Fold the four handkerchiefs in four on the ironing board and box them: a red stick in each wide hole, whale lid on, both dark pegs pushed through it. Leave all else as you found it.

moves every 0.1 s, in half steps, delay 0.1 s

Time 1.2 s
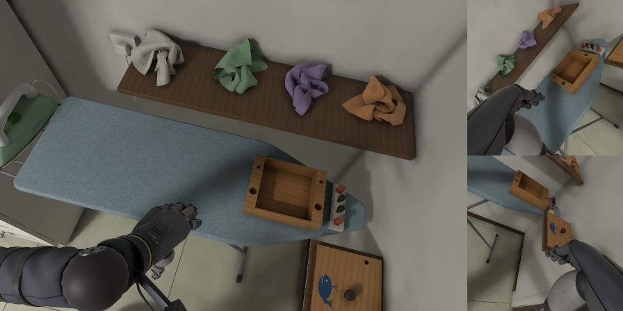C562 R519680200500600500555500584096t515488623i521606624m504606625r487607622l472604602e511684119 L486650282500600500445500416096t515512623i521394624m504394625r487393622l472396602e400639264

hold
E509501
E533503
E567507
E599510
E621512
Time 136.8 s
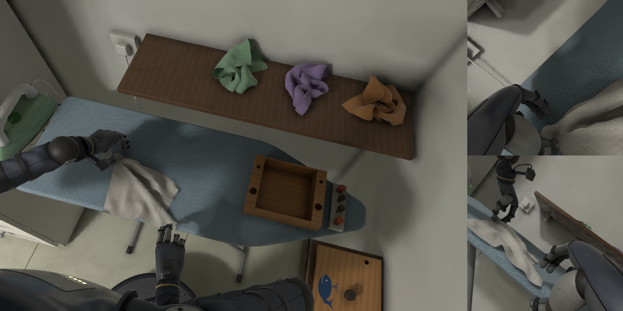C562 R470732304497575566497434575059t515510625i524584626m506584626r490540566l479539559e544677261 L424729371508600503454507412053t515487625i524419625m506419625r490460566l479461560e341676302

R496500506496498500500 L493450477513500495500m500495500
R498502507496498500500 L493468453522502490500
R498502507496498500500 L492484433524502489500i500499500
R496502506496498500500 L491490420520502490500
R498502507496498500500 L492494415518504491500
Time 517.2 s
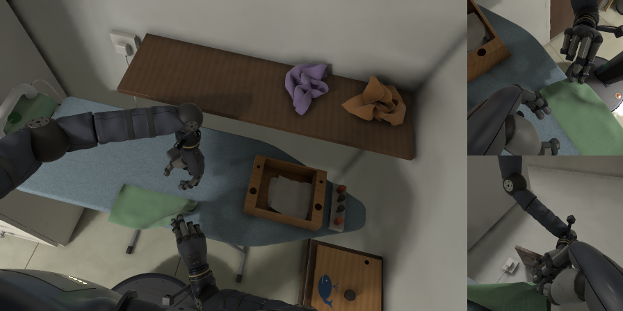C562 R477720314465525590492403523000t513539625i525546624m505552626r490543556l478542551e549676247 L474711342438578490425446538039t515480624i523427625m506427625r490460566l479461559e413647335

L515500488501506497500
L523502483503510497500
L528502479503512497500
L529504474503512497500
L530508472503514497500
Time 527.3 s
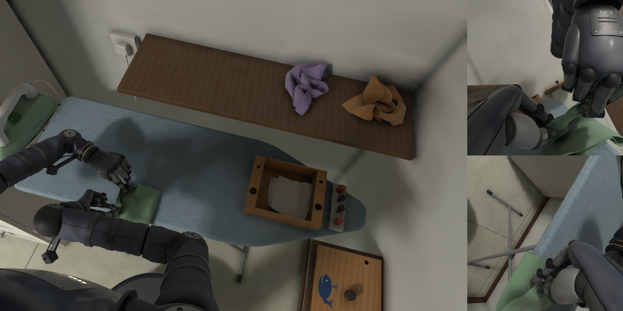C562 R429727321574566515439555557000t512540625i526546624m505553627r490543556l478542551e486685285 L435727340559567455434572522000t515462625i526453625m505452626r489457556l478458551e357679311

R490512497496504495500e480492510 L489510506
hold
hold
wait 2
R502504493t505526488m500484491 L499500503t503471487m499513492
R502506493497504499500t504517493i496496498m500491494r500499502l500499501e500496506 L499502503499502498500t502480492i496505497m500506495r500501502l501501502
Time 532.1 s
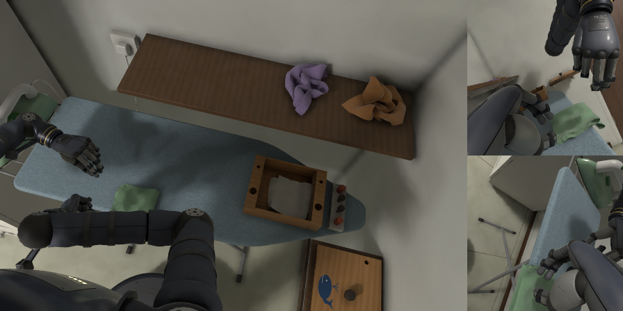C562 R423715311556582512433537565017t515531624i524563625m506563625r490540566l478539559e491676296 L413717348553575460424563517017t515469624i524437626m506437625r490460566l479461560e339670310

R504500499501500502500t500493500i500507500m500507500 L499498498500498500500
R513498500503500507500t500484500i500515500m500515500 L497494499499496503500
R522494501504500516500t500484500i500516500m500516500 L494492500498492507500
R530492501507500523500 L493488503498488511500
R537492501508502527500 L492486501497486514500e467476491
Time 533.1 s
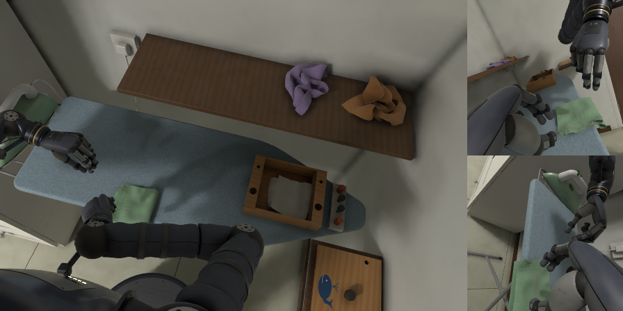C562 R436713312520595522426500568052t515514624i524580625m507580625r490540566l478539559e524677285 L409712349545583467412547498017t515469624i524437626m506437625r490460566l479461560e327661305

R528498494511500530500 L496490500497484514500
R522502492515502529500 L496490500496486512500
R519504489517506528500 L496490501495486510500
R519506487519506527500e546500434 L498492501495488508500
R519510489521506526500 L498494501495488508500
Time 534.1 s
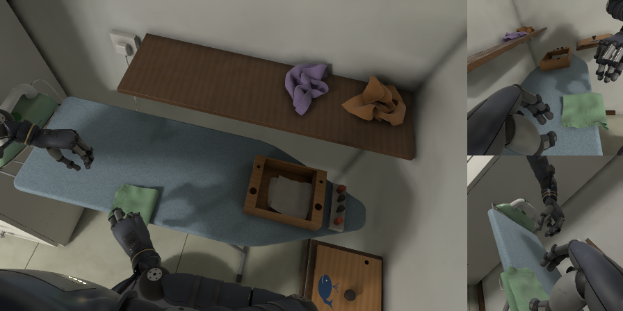C562 R445717308476581553447443563052t515514624i524580625m507580625r490540566l478539559e547678247 L407708349535588469408527472017t515469624i524437626m506437625r490460566l479461560e319652302

R509524495521508526500e493508453 L500494500493488509500
R507526495521508526500e486514467 L500494500493488509500
R503530497522508524500 L501494502491486510500
R497542499523512521500 L503496501486484514500
R492550501522514519500 L503496501482482515500
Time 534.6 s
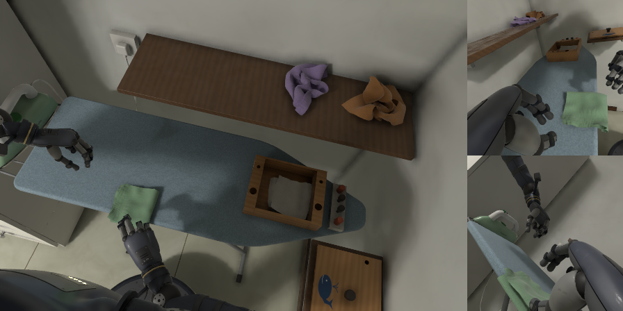C562 R446725307465562570467422553052t515514624i524580625m507580625r490540566l478539559e542683240 L407707350530589465410514458017t515469624i524437626m506437625r490460566l479461560e318648303

R490554502519512516500 L504496500483484513500
R492550501516510513500 L504496500486486509500
R494540500512508510500 L504498500488490507500
R494526500509506507500 L504498500491494505500
R496514501 L502498499497496503500
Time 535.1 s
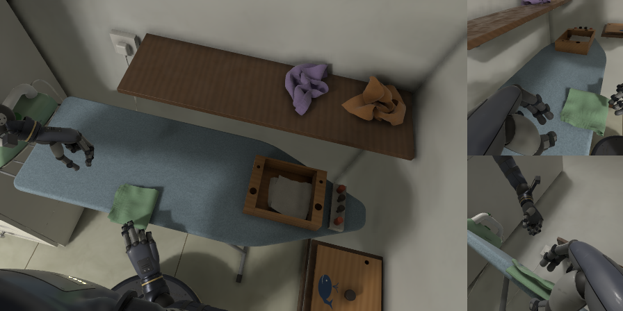C562 R443736308465547581481412543052t515514624i524580625m507580625r490540566l478539559e529690242 L408706349527586457415501447017t515469624i524437626m506437625r490460566l479461560e318647305

hold
hold
hold
R498500507
R497500514
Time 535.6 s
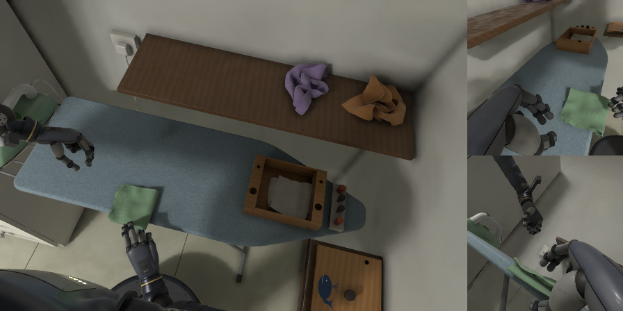C562 R443737308465547581481412543052t515514624i524580625m507580625r490540566l478539559e529691242 L408706349527586458416500446017t515469624i524437626m506437625r490460566l479461560e318647305

R492500520
R489500523
R488500526500502500500
R491500527
R491498527
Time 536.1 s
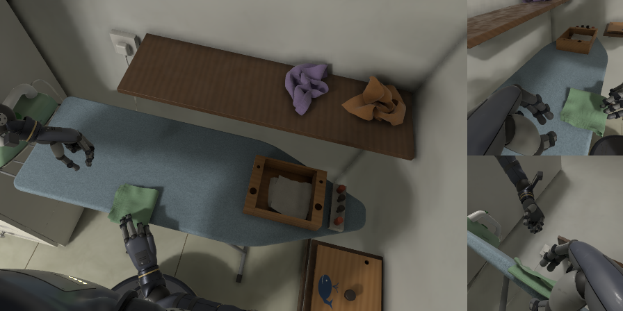C562 R441737315466547581482412543052t515514624i524580625m507580625r490540566l478539559e526692245 L408706349527586458416500446017t515469624i524437626m506437625r490460566l479461560e318647305

R490496525
R492498518
R494500513
hold
hold
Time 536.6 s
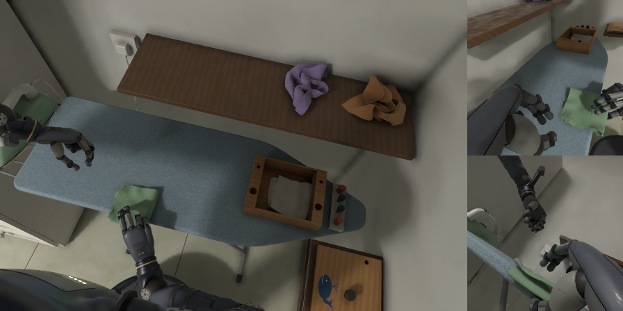C562 R439736319466547581482412544052t515514624i524580625m507580625r490540566l478539559e524692248 L408706349527586458416500446017t515469624i524437626m506437625r490460566l479461560e318647305

hold
R501498497t500505500i500495500m500495500
R501496497
R501496497t500505500i500495500
R501498497t500504500i500495500m500496500
R500498496t500503500i500496500m500496500
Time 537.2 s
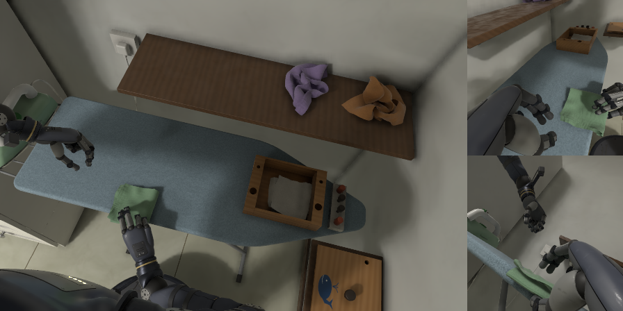C562 R439736319466547581482412544042t515518624i524575625m506575625r490540566l478539559e524692247 L408706349527586458416500446017t515469624i524437626m506437625r490460566l479461560e318647305

R500496496502498499500t500503500i500496500m500496500
Rt500503500i500496500m500496500
R501498497t500503500i500496500m500496500
R501498497t500503500i500496500m500496500
R501498497t500503500i500496500m500496500
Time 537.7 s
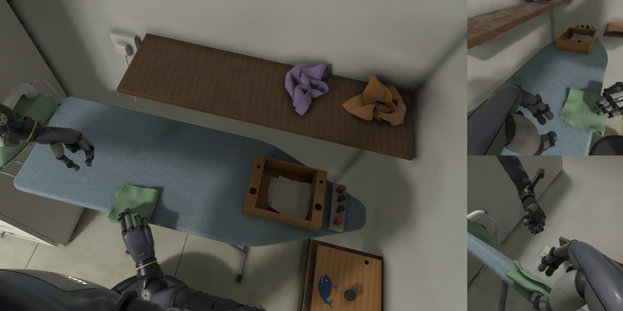C562 R439735318465547581481412543031t515523624i524568625m506569625r490540566l478539559e525692247 L408706349527586458416500446017t515469624i524437626m506437625r490460566l479461560e318647305

R501498497t500503500i500496500m500496500
Rt500504500i500496500m500496500
Ri500496500m500496500
Rt500504500i500496500m500496500
Rt500504500i500496500m500496500
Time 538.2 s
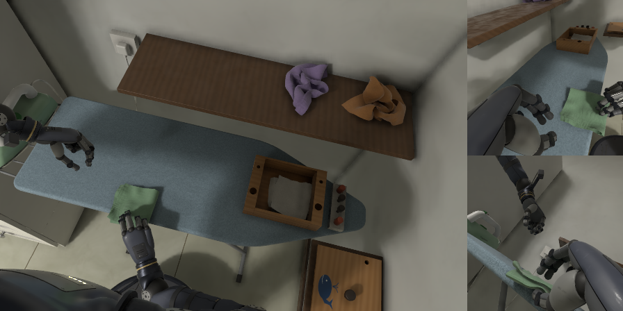C562 R439735318465547581481412543021t515527624i524562625m506563625r490540566l478539559e525692247 L408706349527586458416500446017t515469624i524437626m506437625r490460566l479461560e318647305

Rt500504500i500495500m500496500
Rt500504500i500495500m500496500
Rt500504500i500495500m500495500
Rt500504500i500495500m500495500
Rt500504500i500495500m500495500
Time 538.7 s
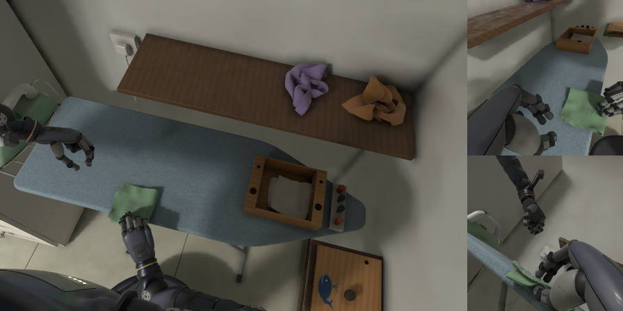C562 R439735318465547581481412543008t515533624i524556625m506556625r490540566l478539559e525692247 L408706349527586458416500446017t515469624i524437626m506437625r490460566l479461560e318647305

Rt500504500i500495500m500495500
Rt500504500i500495499m500495500
Rt500505500i499494499m500495500
Rt500506500m500494500
Rt500503499i499498499m500498499
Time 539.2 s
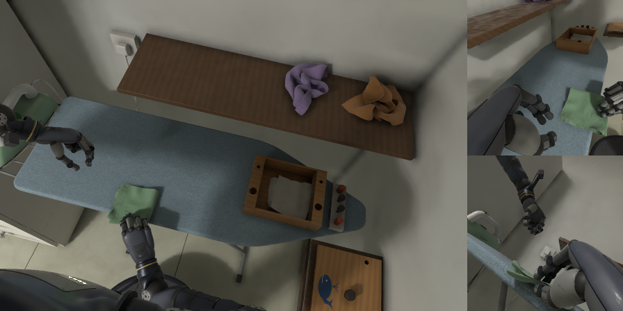C562 R439735318465547581481412543001t515535625i525551626m507551626r490540566l478539559e525692247 L408706349527586458416500446017t515469624i524437626m506437625r490460566l479461560e318647305

R500500500t500509497i498496498m499495497r500500499l501500499
Rt501520493i497490496m498490494r500500497l501500498
Rt503531488i495485494m498484492l501500497
Rt504535484i494482492m498482490r500500497
Rr500500497l501500497
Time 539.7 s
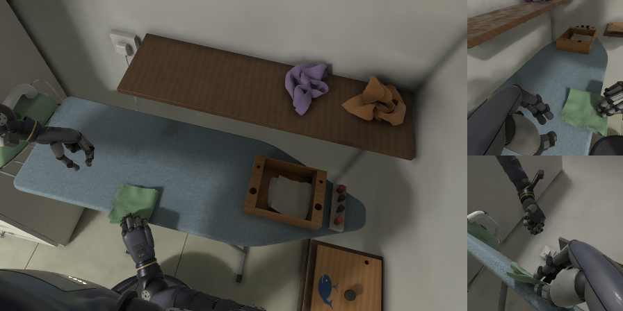C562 R439735318465546581481411543000t515536625i525551626m506550627r490540563l479539557e525692247 L408706349527586458416500446017t515469624i524437626m506437625r490460566l479461560e318647305

Rr500500497
Rr500500497l500500498
R502498499497500499500r500500497l500500498
R501486502492500501500l500500498
R503472507486500503500r500501498l500501498
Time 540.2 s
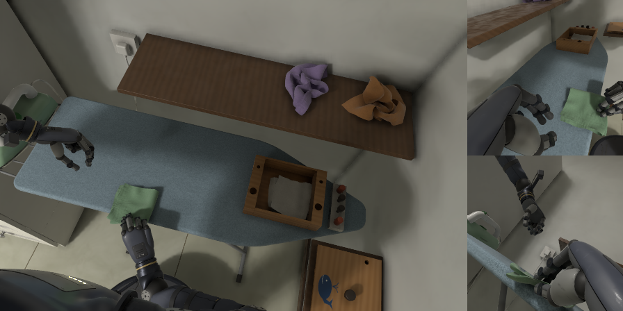C562 R439734318465548581481412544000t515536625i524550626m506550627r490539559l479539554e526691246 L408706349527586458416500446017t515469624i524437626m506437625r490460566l479461560e318647305

R507458512482500503500r500501498
R510448515478500504500l500501499
R512440521477500507500r500501499l500501499
R516438526477500507500
R519438529476500505500r499501499l500501499
